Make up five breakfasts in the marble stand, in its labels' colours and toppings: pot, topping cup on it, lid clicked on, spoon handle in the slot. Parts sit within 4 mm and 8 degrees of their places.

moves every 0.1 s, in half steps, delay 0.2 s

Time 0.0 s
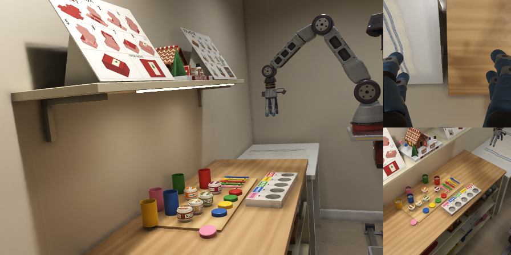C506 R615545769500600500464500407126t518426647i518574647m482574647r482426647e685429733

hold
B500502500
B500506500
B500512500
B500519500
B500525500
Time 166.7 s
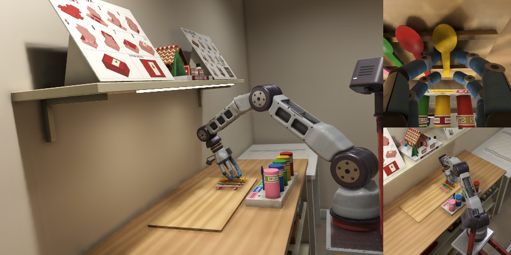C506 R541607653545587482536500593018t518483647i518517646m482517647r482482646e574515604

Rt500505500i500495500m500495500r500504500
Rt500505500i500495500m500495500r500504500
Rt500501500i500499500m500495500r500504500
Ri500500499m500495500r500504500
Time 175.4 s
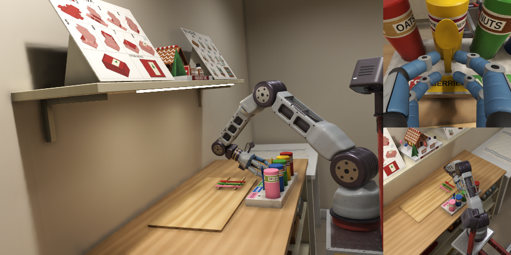C506 R577600635579549464458501409019t518483646i518518646m482517646r482483646e578511604

R503498497505498509500
R506496494507498517500
R505494494504500513500
hold
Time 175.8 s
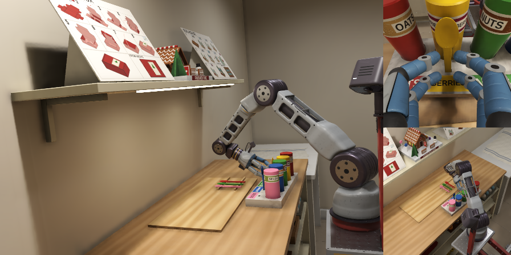C506 R578600634577554466459501409019t518483646i518518646m482518646r482483646e580507602

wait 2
Rt500503500i500497500m500498500r500502500
Rt500505500i500496500m500496500r500504500
Ri500496500
Rt500505500i500496500m500496500r500504500
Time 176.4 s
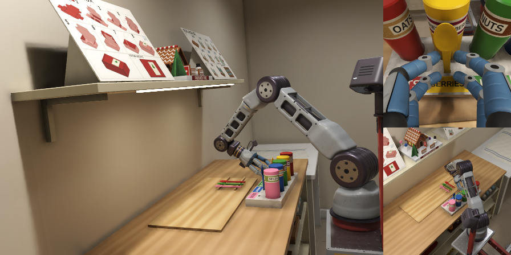C506 R578600634575556466459500409014t518485646i518516646m482516646r482484646e581506601

Rt500505500i500496500m500496500r500504500
Rt500499500i500500501r500504500
Rt500499500i500500499m500496501r500504501
Ri500500499m500496500r500504500
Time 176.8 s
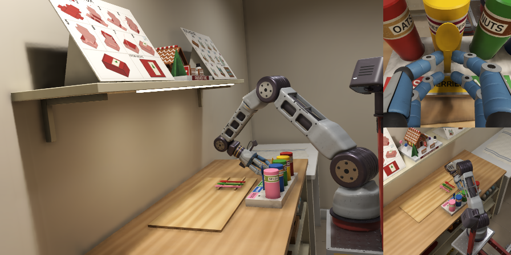C506 R578600634575556466459500409009t518488647i518514647m482512646r482488646e581506601

Rm500496500r500505500
Rm500495500r500505500
Rt500503499i500497499m500498499r500502499
Rt500507497i500491497m500492496r500507496
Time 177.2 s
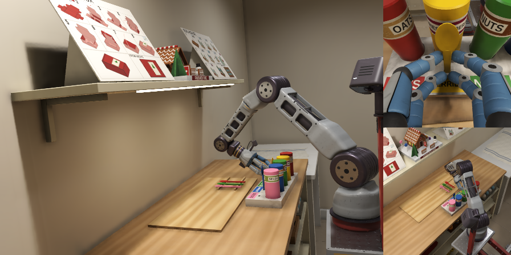C506 R578600634575556466459500409011t518487647i518514646m482508647r482493647e581506601

Rt500511495i500485494m500487493r500513493
Rt500511496i500485494m500486493r500514493
hold
hold
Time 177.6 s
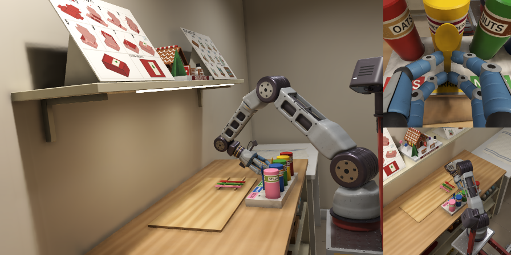C506 R578600634575556466459500409007t518489646i518513646m482506645r482495645e581506601

R499500502499500496500
R497500505498500492500
R499504502
R500504500497500497500
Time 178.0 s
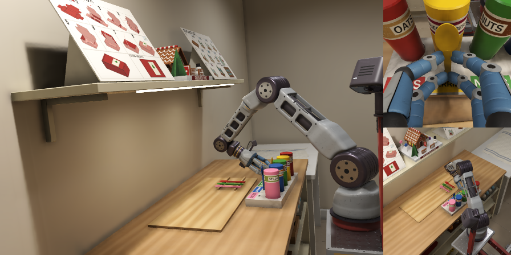C506 R578600635577554465459500409007t518490646i518513646m482506645r482495645e580508602

R500504500
R500502500500500500500
R500502500
R500502500
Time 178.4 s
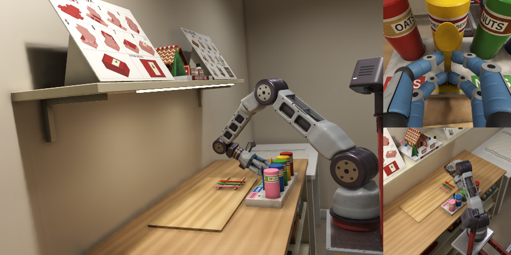C506 R578600635578552465459500409007t519490646i518513646m482506645r482495645e580509603

Rt500507497i500489496m500490496r500510496
R500500500t500502499i500496499m500497499r500503499
R498500501t500499500i500501500m500501500r500499500
hold
Rt500499500i500501500
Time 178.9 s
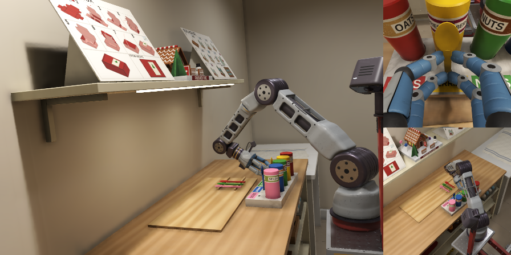C506 R578600635578552465459500409008t519489647i518513646m482506646r482494646e580509603

Ri500501500m500501500r500499500
Rt500497500i500503500m500503500r500497500
Rt500494500i500506500m500508500r500492500
Rt500495500m500508500r500491500
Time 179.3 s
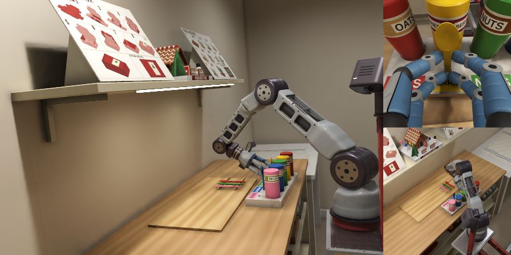C506 R578600635578552465459500409012t519487647i518515646m482508646r482492646e580509603

Ri500503500m500507501
Rr500495501
Ri500499500
Ri500498500m500501500
